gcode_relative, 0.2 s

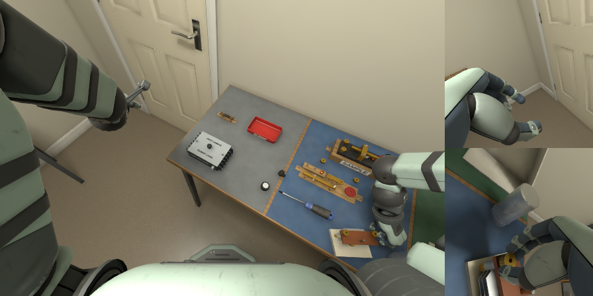R 219 -479 87, 2 2 -100, -82 -57 -3, 15, tips 12 23 104, 20 51 105, 5 52 106, -8 36 47. L 541 261 330, 53 -19 -83, -56 -81 -18, 18, tips 13 -18 105, 13 -61 106, 6 -37 62, -9 -34 55. Base. Head 0 58. Camera 123 -3 746, 53 0 -85, 0 -100 0

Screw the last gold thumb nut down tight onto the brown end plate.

T1 G91 G1 X-0.3 Y1.0 Z-0.2 A-0.4 B-0.6 C23.0 S20.9
T1 M100 (thumb) -0.1 -4.8 0.1
T1 M100 (index) 0.1 4.2 -0.1
T1 M100 (middle) 0.0 4.3 -0.2
T2 G91 G1 X-0.1 Y0.5 Z0.0 A0.0 B0.0 C0.0 S18.0
